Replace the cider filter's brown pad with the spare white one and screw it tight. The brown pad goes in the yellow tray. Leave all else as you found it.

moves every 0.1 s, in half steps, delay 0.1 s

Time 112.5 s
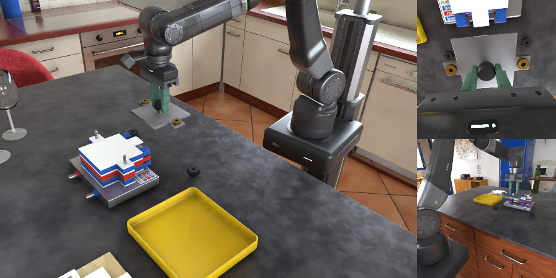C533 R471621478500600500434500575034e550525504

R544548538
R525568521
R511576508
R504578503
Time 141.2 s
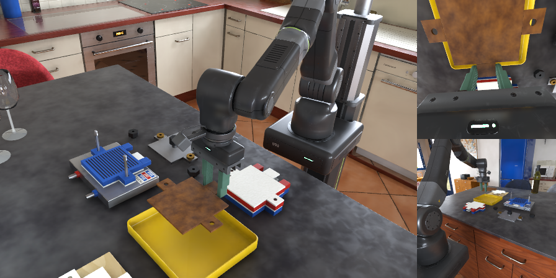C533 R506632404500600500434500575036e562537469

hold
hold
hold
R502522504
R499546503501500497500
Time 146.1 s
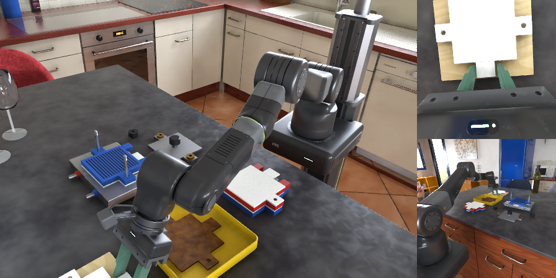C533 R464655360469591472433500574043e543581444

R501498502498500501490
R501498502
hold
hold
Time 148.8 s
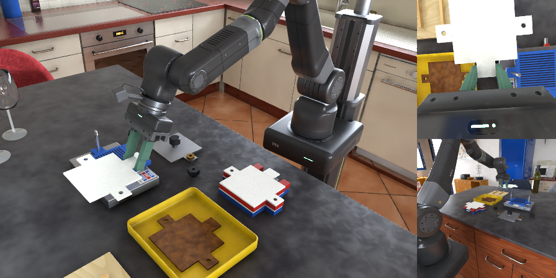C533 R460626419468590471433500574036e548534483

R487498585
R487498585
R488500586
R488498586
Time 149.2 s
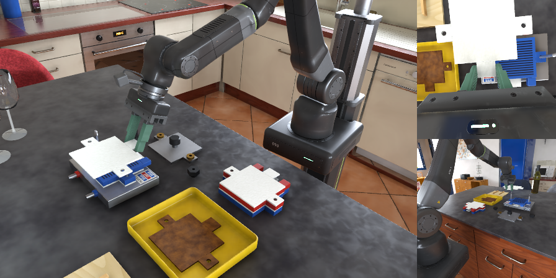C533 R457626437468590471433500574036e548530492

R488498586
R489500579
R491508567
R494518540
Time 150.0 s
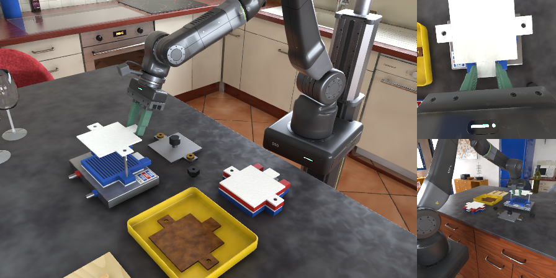C533 R453631461468590471433500574036e546527502

R503498501
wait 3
R504498500
hold
hold
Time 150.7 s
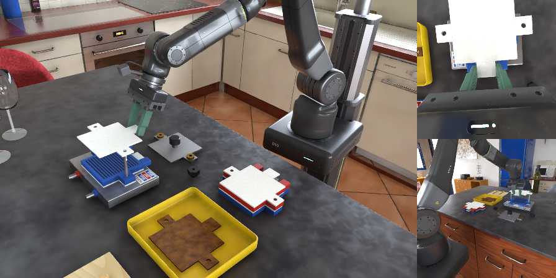C533 R453631461468590471433500574036e546527502

hold
R502500499
R501500497500502500500
R499502498
R500506500
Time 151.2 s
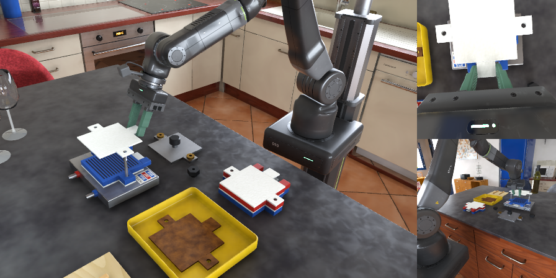C533 R453631460468590471433500575036e546527502

R503508501
R503506501
R503506501
R502506499
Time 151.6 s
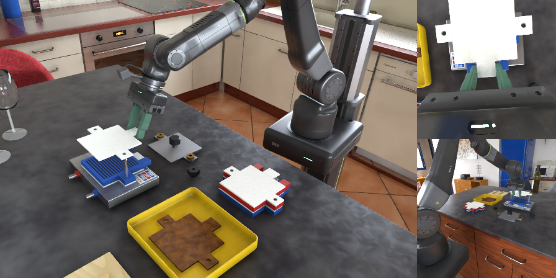C533 R453633460468590472434500575036e545528501

R503504501
R504502503
R502504504
R503508501
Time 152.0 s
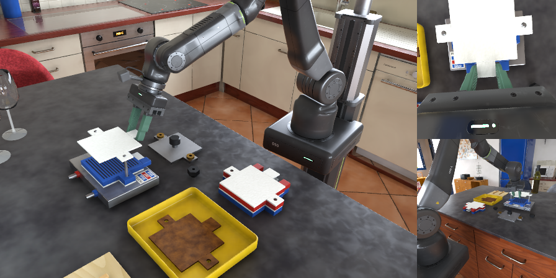C533 R453634460468590472434500575036e545529501

R502508499
R503508501
R503508501
R502506499
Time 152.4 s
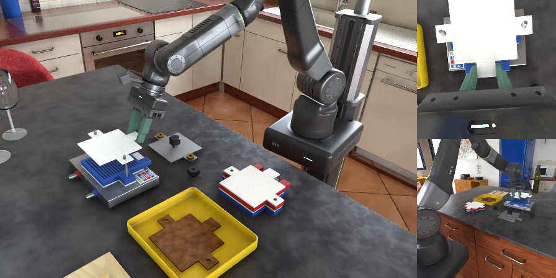C533 R453636460468590472434500575036e544529500

R502504499
R504504503
R504506503
R503506501
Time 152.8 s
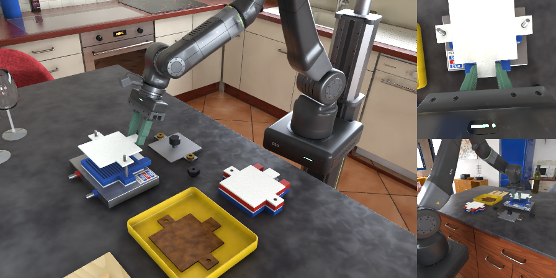C533 R453638460468590472434500575036e543530500

R502508499
R503508501
R503508501
R503508501500500500500
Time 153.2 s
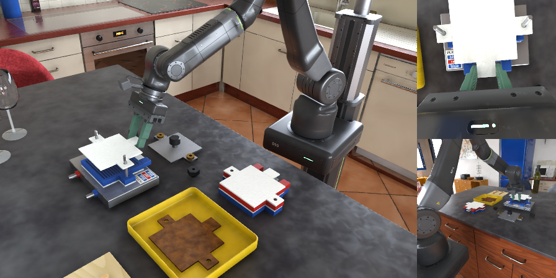C533 R453640460468591472434500575036e542530499

R503508501
R503508501
R503510501
R503510501
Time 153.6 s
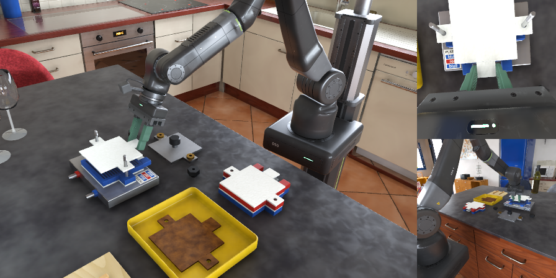C533 R453642460468591472434500575036e541531499

R503510501
R503508501
R503508501
R503508501
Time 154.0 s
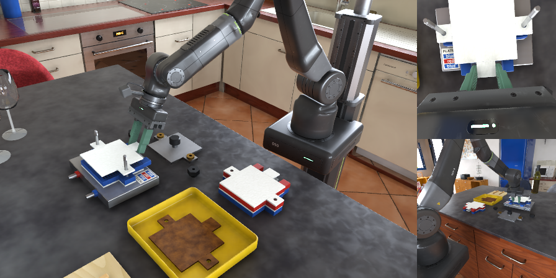C533 R453645460469591472434500575036e540532498

R503508501
R502508499
R502508499
R503508501
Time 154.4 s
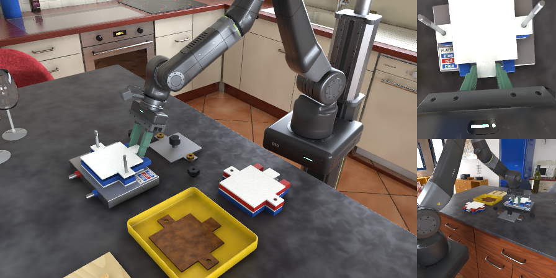C533 R453647460469591472434500575036e539533498

R503508501
hold
hold
hold
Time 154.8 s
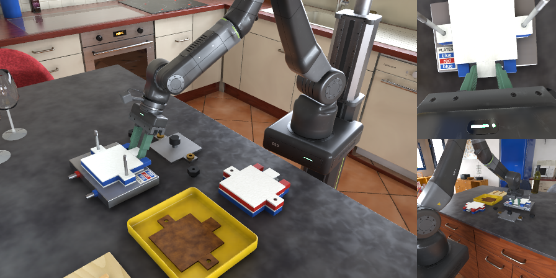C533 R453649460468590472434500575036e538534497

R503498501500500500510
R503498501500500500507
hold
hold
R501484502
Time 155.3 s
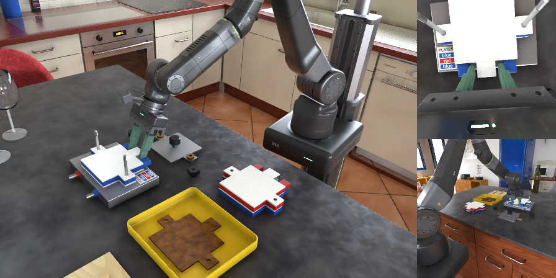C533 R453649460468591472434500575043e538534497

R501458502
R506430499500502500500
R514410497502504499500
R534416488504516495504
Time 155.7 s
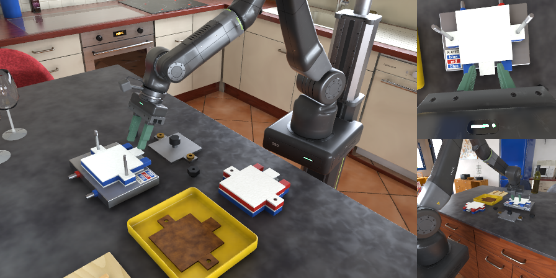C533 R453638460468591472434500575043e542531499

R563442474505532493500
R585470464506542490500
R595488461506546490500
R598498462505548488500
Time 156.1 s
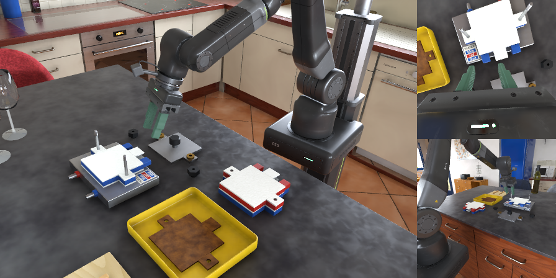C533 R467627454468593484455500589047e555524499

R600500461504548486500
R599500459504548486500
R599500459501550486500
R601500460499550485500
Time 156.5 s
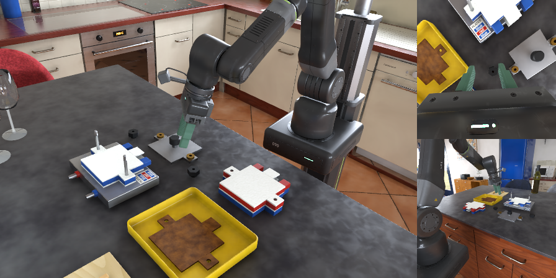C533 R488627445474596497489500599047e564522495

R600500461499548485500
R600500459499548485500
R599500457497550486500
R599500457495550487500
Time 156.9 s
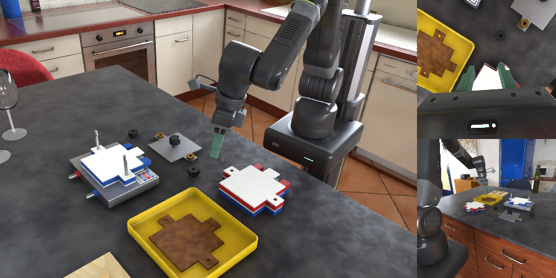C533 R510628436484599504526500597047e572521491

R599500457493548488500
R599500457492548486500
R599498457491548487500
R587512459492542489500
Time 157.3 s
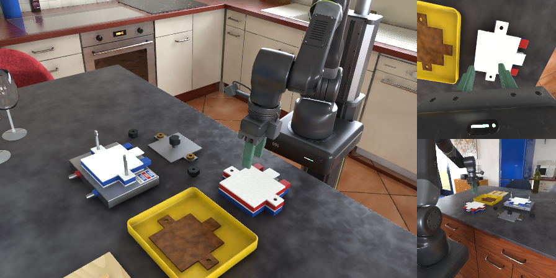C533 R531628426495600504559500581047e578521489

R566538471493532492500
R540556481495522496500
R517556493
R503538501
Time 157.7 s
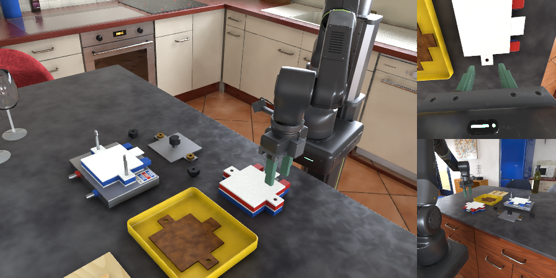C533 R544637419499600501575500567047e581522485

R499516503
hold
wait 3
R500498504
R498498505
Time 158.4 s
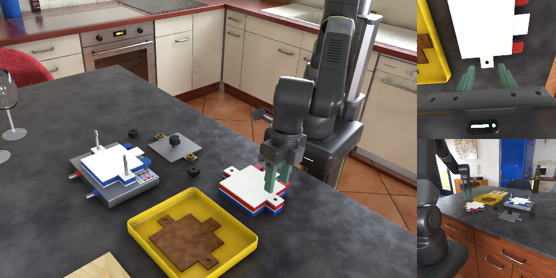C533 R544640419500600500575500567047e581524482

hold
hold
hold
R503520501
R504540500499500498500
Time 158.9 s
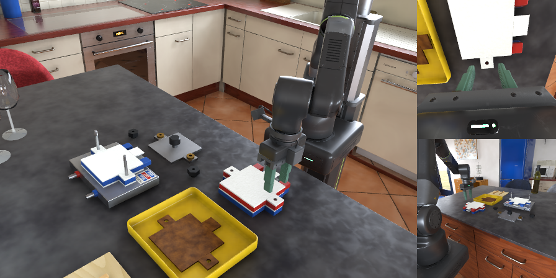C533 R543640420500600500574500567047e580524482

R504550500
R503548501
R501540502
R501526502
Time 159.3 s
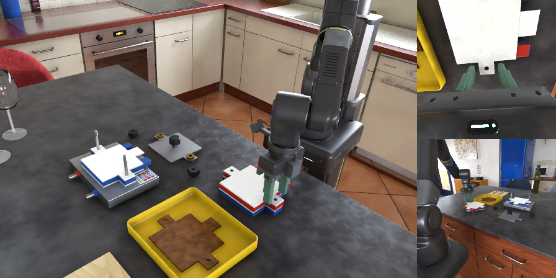C533 R544650419500600500574500567047e579527476

R502512504
hold
R499498503
R498498501500500500460
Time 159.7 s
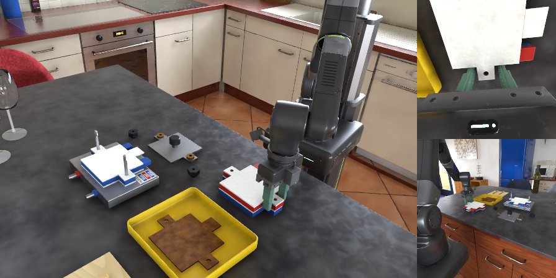C533 R544654420500600500574500567047e578528474

R500498500500500500460
R501498502500500500460
R502498504498500501466
hold
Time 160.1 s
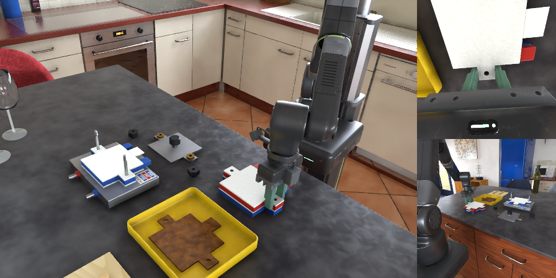C533 R544654419500600500574500567032e578529474

hold
hold
R499500503500500500500
hold
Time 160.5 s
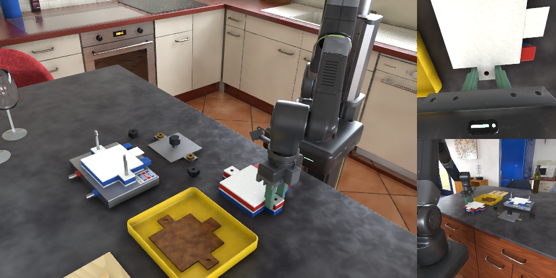C533 R544654419500600500574500567032e578528474

hold
R501480502
R501456502
R499430503
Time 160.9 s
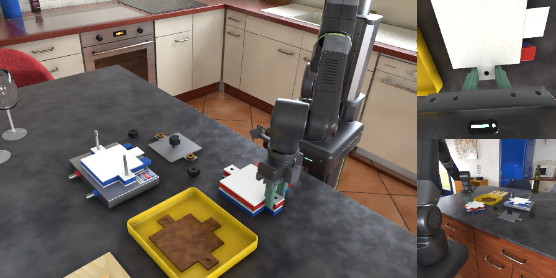C533 R544651419500600500574500567032e578528475

R499416503
R499410503
R496410502
R476426506
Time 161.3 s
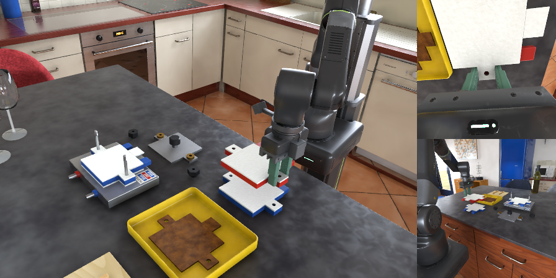C533 R544634419500600499574500567032e581522484

R451444511
R427470513
R415490515
R410500515
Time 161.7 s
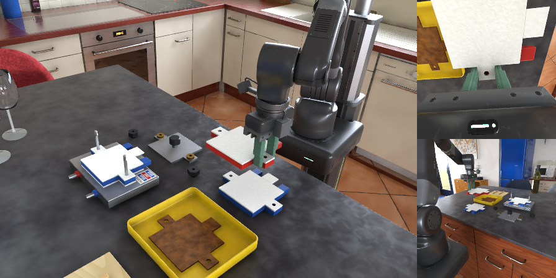C533 R532624421501600500574500567032e579521489

R411498517
R411496517
R413498516
R412498514
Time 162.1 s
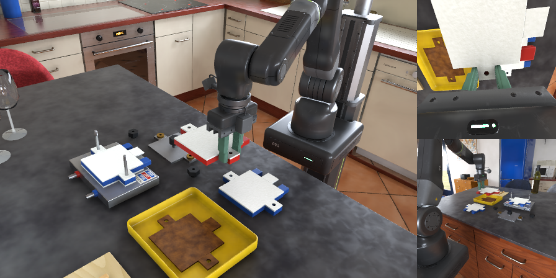C533 R513624424501600499574500567032e570524486

R413498516
R411498517
R413498516
R413498516
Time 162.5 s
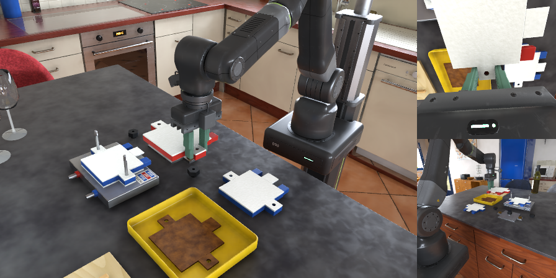C533 R493624428501600500574500567032e559529484

R413498516
R413498516
R413498516
R413496516
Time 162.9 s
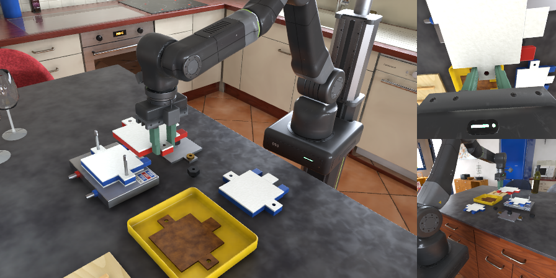C533 R474624431501600500574500567032e548535481

R414498513
R418500513
R430504513
R457516510
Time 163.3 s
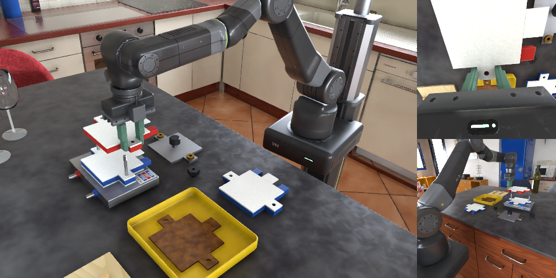C533 R455625434501600500574500567032e535545479

R486526503
R500518500
hold
hold
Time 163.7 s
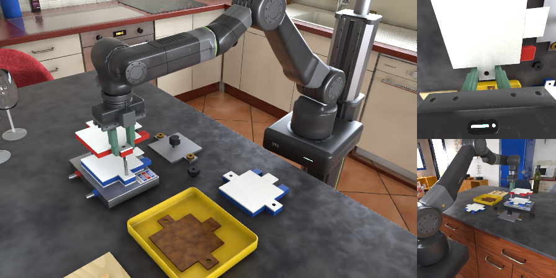C533 R451629435500600499574500567032e531550478

hold
hold
hold
R506498499
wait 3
